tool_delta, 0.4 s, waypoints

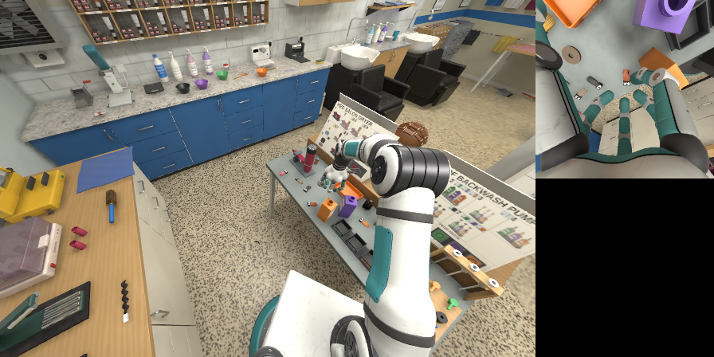R 323 735 558, 0 100 -1, -85 -1 -53, 93, tips 0 -119 127, 25 -8 147, 13 18 146, -14 18 146, -25 -8 147. Base. Head 25 50. Camera 904, 0 77 64, 100 0 0

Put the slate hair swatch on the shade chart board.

R378525595500499479501t500500500i500500500m500500500r500500500l500500500 B500500500
